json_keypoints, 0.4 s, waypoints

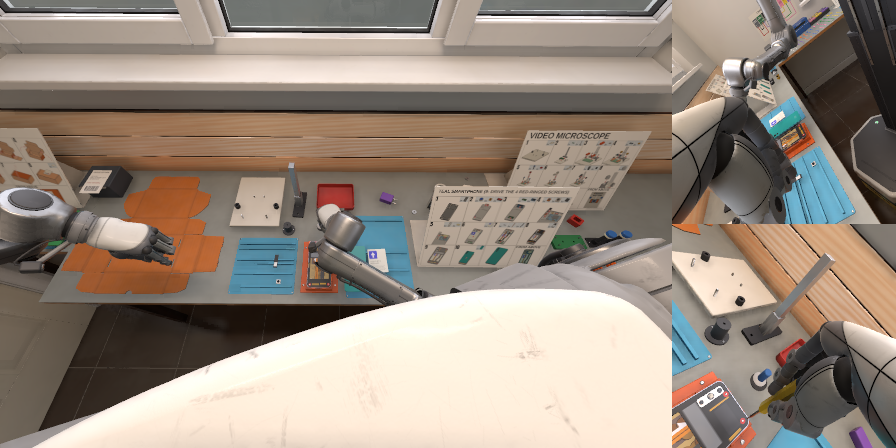R 490 -113 125, 5 -5 -100, 100 6 5, 4, tips 17 38 134, 26 59 135, 8 58 135, -11 38 70. L 452 300 272, -6 -16 -98, 31 94 -17, 0, tips 23 -48 87, 19 -52 135, 6 -47 80, -11 -44 71. Base. Head -18 60. Camera 118 -18 829, 47 -16 -87, -31 -95 0
{"right": {"points": [483.3, -106.7, 244.2, 477.6, -113.6, 123.9, 501.7, -112.1, 125.1], "thumb": [16.6, 38.1, 133.5], "index": [25.9, 58.5, 135.1], "middle": [7.6, 58.4, 135.1], "ring": [-10.8, 37.9, 70.3]}, "left": {"points": [458.6, 319.7, 390.6, 454.8, 309.3, 270.7, 448.7, 290.6, 274.2], "thumb": [22.5, -47.8, 86.5], "index": [18.8, -52.2, 134.7], "middle": [6.2, -46.7, 79.9], "ring": [-10.7, -43.5, 71.1]}, "base": [0.0, 0.0, 0.000], "head": [-0.315, 1.046]}

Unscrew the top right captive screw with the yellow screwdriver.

{"right": {"points": [480.4, -106.3, 236.2, 477.8, -112.8, 115.9, 497.7, -111.6, 117.1], "thumb": [19.6, 55.1, 127.6], "index": [23.6, 49.7, 131.6], "middle": [6.3, 47.9, 129.9]}, "left": {"points": [458.0, 319.4, 390.8, 454.2, 309.1, 270.9, 448.1, 290.3, 274.4], "thumb": [22.1, -48.7, 87.0], "index": [18.2, -52.3, 134.8], "middle": [6.2, -46.7, 79.8], "ring": [-10.6, -43.5, 71.0]}, "base": [-0.3, 0.1, 0.000], "head": [-0.313, 1.046]}
